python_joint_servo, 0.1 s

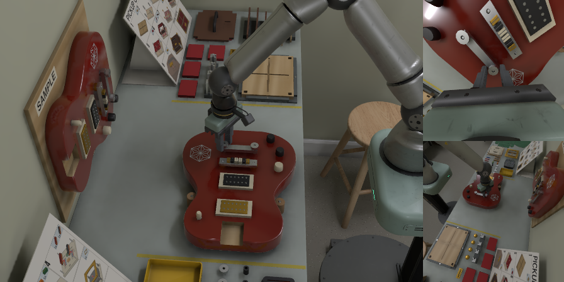R joints 26 38 33 104 -28 46 -125, 551 -13 87, -1 -1 -100, 56 83 -1, 28. Torso joints 506. Base. Camera 461 1102 1207, 8 -70 -70, -100 -9 -2
arm.servo_j([0.453, 0.663, 0.568, 1.817, -0.482, 0.809, -2.187])
arm.gripper.move(0.028)
torso.move(0.506)
base.move(0.000, 0.000, 0.000)

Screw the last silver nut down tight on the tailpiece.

arm.servo_j([0.483, 0.673, 0.608, 1.818, -0.517, 0.819, -2.335])
